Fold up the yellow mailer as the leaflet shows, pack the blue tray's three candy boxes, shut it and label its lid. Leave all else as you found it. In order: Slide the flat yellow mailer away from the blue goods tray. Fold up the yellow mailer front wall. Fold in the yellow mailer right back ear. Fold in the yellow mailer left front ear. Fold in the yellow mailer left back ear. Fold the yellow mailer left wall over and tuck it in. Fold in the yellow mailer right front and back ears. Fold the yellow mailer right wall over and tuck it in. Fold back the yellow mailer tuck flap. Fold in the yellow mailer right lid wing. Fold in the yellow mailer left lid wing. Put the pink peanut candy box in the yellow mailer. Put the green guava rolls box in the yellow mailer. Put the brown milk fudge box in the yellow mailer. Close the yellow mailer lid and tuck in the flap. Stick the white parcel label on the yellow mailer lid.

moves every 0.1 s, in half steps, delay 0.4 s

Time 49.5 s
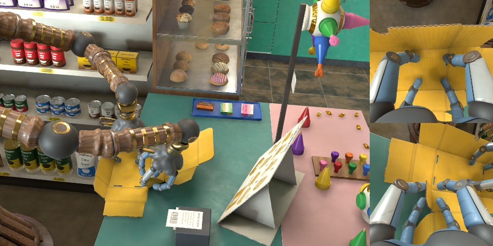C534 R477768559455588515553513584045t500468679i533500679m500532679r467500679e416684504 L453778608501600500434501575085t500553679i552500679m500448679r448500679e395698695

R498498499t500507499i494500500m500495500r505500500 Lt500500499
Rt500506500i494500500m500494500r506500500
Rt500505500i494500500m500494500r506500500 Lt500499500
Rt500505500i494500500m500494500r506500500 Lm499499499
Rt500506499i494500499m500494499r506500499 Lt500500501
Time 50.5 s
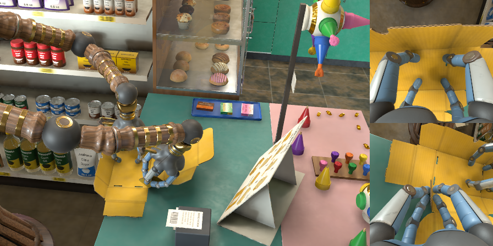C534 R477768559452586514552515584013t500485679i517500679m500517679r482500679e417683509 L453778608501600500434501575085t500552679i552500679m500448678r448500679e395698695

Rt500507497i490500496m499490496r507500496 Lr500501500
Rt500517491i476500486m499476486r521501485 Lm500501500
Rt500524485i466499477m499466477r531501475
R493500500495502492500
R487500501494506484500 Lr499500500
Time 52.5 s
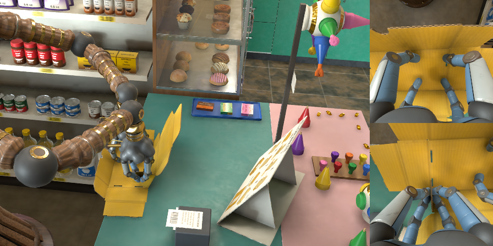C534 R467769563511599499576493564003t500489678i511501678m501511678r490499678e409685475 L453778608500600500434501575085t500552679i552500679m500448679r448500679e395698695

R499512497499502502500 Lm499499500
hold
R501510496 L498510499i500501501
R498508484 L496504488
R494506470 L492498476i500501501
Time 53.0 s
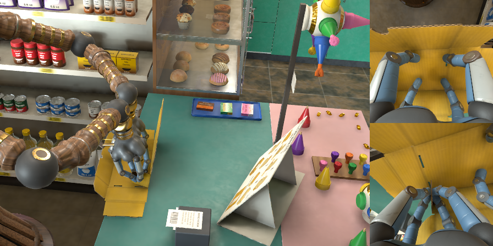C534 R465771566522597491585485550002t500489678i511501678m502511677r490500678e408688477 L453778608501600500434501575085t500552679i552500678m500448679r448500679e395698695

R489504455501502503500e487498468 L487498458499502502500
R486504445501504503500e483496460 L485498450
R483506439e479500455 L483498441500502500500i501499500r502499500
R482506433499504502500 L484498437500502500500e526502457
R479506429499504502500 L483498434500504500500e526500453
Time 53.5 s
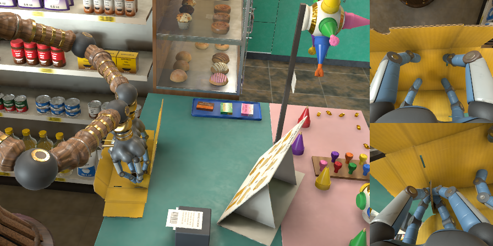C534 R465771563522597491585485550003t500489678i511501678m502511678r491500677e407688475 L452777606500600500434500575086t500553679i551501679m500448679r447501679e396699693

R480506428499504502500m496466474r532499475 L484498432e523504450
R481506430501504503500 L483500434498502499500r500500499e521506449
R481506430499504504500 L484500437498502499500
R482506436498504503500 L487500444500502500500t500500501
R484506444499504502500 L488500449500502500500
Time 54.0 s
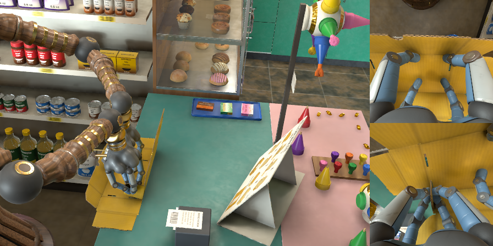C534 R460771547522597491586485548003t500489678i511501678m502511678r491500677e401687460 L449777590500600500436500577085t500552679i552500679m499447679r448500679e402699683

R487506454 L488500459
R488506464 L490500467498502499500
R493506478 L495498482t500501500
hold
hold
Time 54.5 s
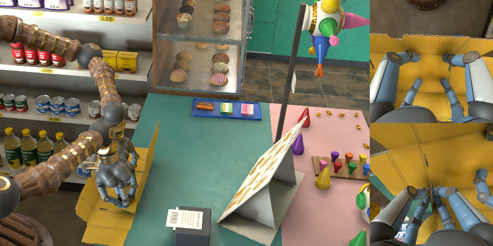C534 R456771530522597490588485546003t500489678i511501678m502511678r491500677e391686446 L445777573500600500437500578085t500552679i553500679m499447679r448500678e407701670

L499500502
R498506499499502502500
Rt501524483i464500473m495466474r532499475
L496500499500498500500
R499510502501500503500 L493504500500496500500t500501499
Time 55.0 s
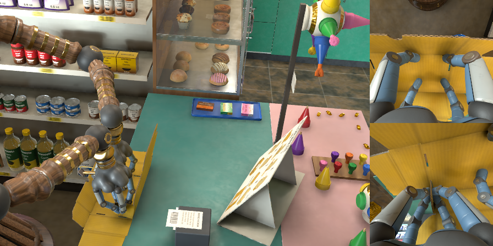C534 R454771525522597490588485546003t500489678i511501678m502511678r491500677e388686443 L444777569500600500438500579085t500552679i553500679m499447679r448500678e408701667

R498512503501498503500 L489504498500494500500
R499514504 L485504497500492500500t500502500e499504497
R498518503502500501500 L485504497500492500500e500502500
R497522501503502499500 L491504499t500503501
R497526501503504499500e498512503 L496506499
R500528500503504499500i465499473m499467475r533501474 L497508501
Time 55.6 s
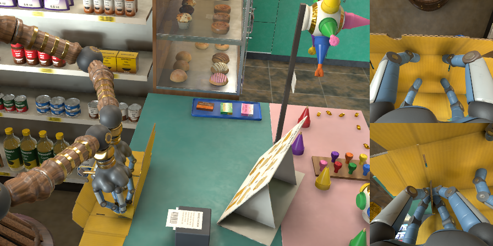C534 R454771525521597491587485546003t500489678i511501678m502511678r490500677e388686443 L443777568500600500436500577084t500551678i552500679m499447679r448500678e407702666

R500526500502504501500 Lt500504501m501500500
Lt500505502i500501500
R504524498
Lt500506502
Lt500506502i500502499m501501500
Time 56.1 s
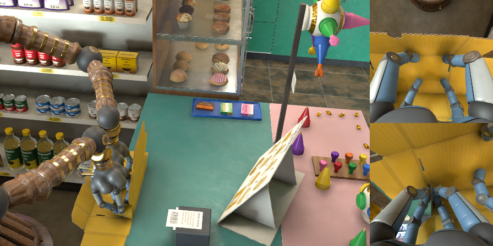C534 R453773527524597492588482545002t500489678i511501678m501511677r491499677e386688442 L441778568500600500434500575083t500550678i552499679m499447679r448500678e408702666

L499506502500500507500
L505502503500502522500t500507503i500501500
L510498507501502534500t500506502i500499501r499500501
L512498508504504541500t500501500m501501501r499500501
L513498509504504541500t500496498i500499500
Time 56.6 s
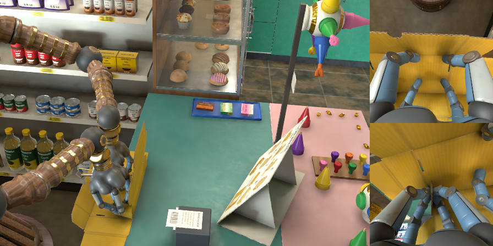C534 R453773527525596492588480544002t500490678i511501678m502511677r491499677e386688442 L441778568500600500434500575083t500550678i552500679m500447679r448500678e408702666

L513498509505504539500r497501501
L511494509503502521500r496500502
R504522498499500504500 L506482509500500486500m497501501r495501502e502486523
L503464514496500462500m498500500e495480563
L494430524495500456500r500500499e490474582
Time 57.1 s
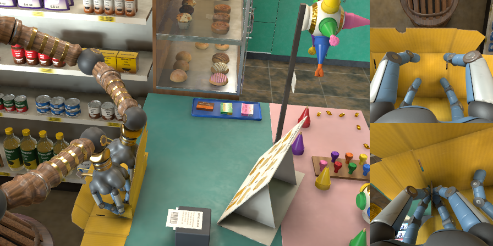C534 R453773527525596492588481544002t500490678i511501678m502511677r491499677e386688442 L444775569468595502440478577087t500554679i552500679m502447679r451500678e411700657

L483412537495500461500t500498500i498500500m500504499r505500499e485472588
L467442557490498467500t500495500i495500500r506500499e464490603
L454480575486498474500e448486624
L445506581483500479500t500496499i494500498m500506498r506500498e445458632
L441520583484500485500t500500501i499500500m501500500r501500500e438450629
